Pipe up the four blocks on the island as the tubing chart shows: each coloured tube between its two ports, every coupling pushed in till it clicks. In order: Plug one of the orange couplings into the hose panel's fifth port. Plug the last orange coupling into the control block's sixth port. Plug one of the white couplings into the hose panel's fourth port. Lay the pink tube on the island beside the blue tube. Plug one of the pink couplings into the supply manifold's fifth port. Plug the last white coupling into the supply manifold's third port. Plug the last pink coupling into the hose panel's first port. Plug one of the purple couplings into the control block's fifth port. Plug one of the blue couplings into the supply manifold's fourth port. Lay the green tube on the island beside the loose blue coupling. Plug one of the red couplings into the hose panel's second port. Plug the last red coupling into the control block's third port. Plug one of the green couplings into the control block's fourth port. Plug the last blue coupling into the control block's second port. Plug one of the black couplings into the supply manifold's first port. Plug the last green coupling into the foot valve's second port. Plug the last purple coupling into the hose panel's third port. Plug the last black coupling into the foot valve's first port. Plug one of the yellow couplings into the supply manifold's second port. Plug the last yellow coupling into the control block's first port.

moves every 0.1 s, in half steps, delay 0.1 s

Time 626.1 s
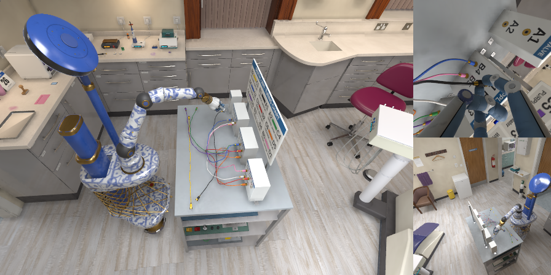C549 R530731513568571516570430515018t500529602i512502646m490500645e412681473

R528494497499524498500
R530504501499514498500
R522506500
hold
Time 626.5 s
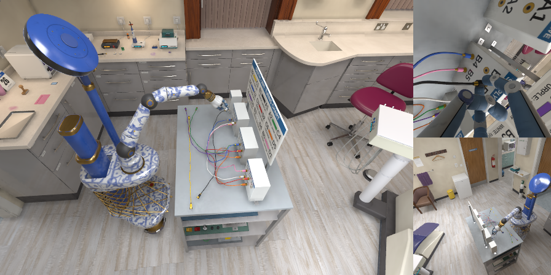C549 R536730512570571505571429505018t500529602i512502646m490500645e416687480

hold
hold
Ri489499495m512499493
Ri481496489m518498489
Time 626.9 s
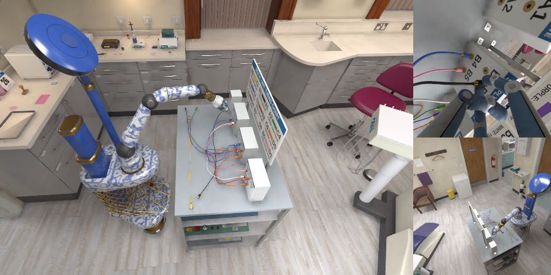C549 R536730512571571505570429505018t500529602i512502646m490500645e417688480

hold
hold
hold
hold
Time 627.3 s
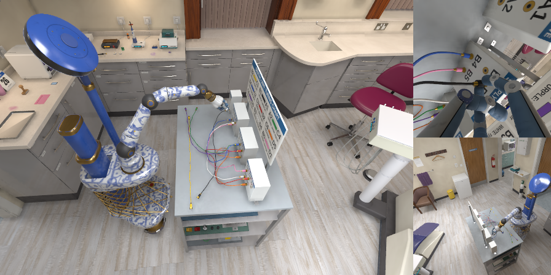C549 R536730512571571505570429505018t500529602i512501646m490499644e417688480

hold
hold
hold
R502518504501496506500
R504534507500494513500
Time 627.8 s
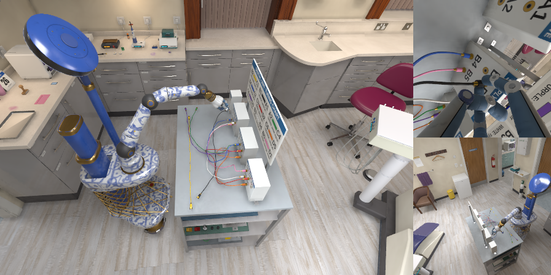C549 R536730513570571505571429505018t500529602i512501646m490499644e417688480

R510538506499494512500
R512530507499496507500
R513518505
R516504501
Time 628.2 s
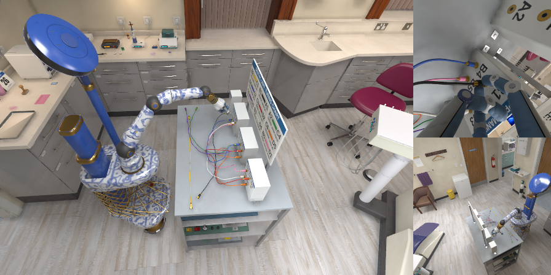C549 R539738514565576507575435508018t500529602i512501646m490499644e423693480

R524500499
R531498500
R523500502
R510500502502498499500
